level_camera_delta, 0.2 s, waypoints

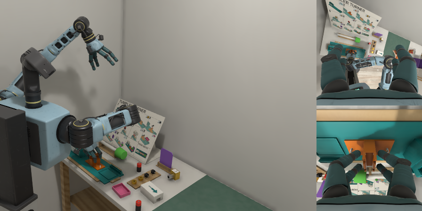R -301 858 1394, 26 93 27, -73 0 69, 36, tips 19 -26 131, 19 26 131, -19 26 131, -19 -26 131. L -254 330 1437, 47 87 16, 81 -36 -47, 112, tips 19 66 131, 19 -66 131, -19 -66 131, -19 66 131. Base. Camera 1697, 2 35 94, 100 -7 0

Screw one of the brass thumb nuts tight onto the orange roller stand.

R510462500501502500500t500500500i500500500m500500500r500500500 L501500500 B500500500
